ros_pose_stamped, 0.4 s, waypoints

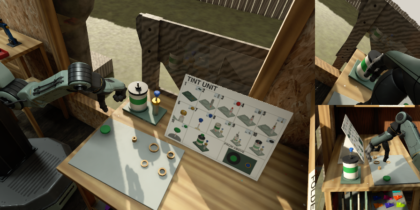R 599 222 149, 1 3 -100, 17 98 4, 65, tips 19 14 149, 31 98 150, 9 98 150, -13 48 80. Camera 1011 -292 770, -26 67 -70, 91 41 5
pose: {position: {x: 0.5992, y: 0.2221, z: 0.1495}, orientation: {x: 0.088, y: 0.996, z: 0.017, w: 0.003}}
gripper: {position: 0.0650}
thumb: {thumb_x: 0.0193, thumb_y: 0.0139, thumb_z: 0.1488}
index: {index_x: 0.0311, index_y: 0.0983, index_z: 0.1499}
middle: {middle_x: 0.0086, middle_y: 0.0978, middle_z: 0.1497}
ring: {ring_x: -0.0134, ring_y: 0.0484, ring_z: 0.0798}

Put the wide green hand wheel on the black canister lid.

pose: {position: {x: 0.5830, y: 0.1648, z: 0.0679}, orientation: {x: 0.088, y: 0.996, z: 0.017, w: 0.003}}
gripper: {position: 0.0647}
thumb: {thumb_x: 0.0198, thumb_y: 0.0135, thumb_z: 0.1489}
index: {index_x: 0.0311, index_y: 0.0981, index_z: 0.1499}
middle: {middle_x: 0.0086, middle_y: 0.0976, middle_z: 0.1496}
ring: {ring_x: -0.0134, ring_y: 0.0488, ring_z: 0.0795}
